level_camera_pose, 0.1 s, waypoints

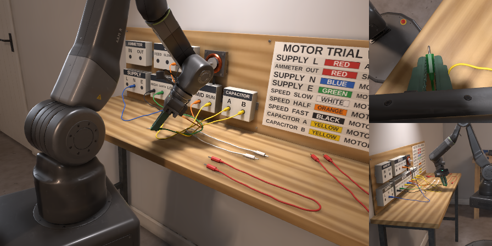R -78 305 799, -56 83 -1, -3 0 100, 11. Base. Camera 1187, 2 34 94, 100 -5 0
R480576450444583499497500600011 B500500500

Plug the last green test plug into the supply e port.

R479556453445582516527500596000 B500501500
